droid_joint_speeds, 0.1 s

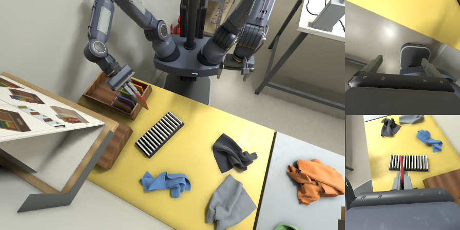R joints 15 19 14 84 17 59 -74, 545 -183 204, 33 60 -73, 88 -48 0, 7. L joints -22 3 -12 104 -20 78 15, 370 231 172, 0 0 -100, 0 -100 0, 110. Torso joints 370. Base. Camera 884 56 801, -41 -10 -91, -16 99 -4

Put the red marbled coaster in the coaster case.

[0.29, -0.38, 0.00, 0.38, 0.20, 0.22, -0.47, 0.96, 0.00, 0.00, 0.00, 0.00, 0.00, 0.00, 0.00, 0.00, 0.000, 0.000, 0.000, 0.00]
